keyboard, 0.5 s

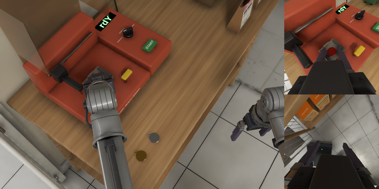R 315 885 325, 0 100 0, 99 0 17, 80. L -148 814 486, -18 70 69, 97 0 26, 38. Camera 1779, -1 88 47, 100 1 0

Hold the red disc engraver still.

L> d20 r36 s42 i10 j3 z40
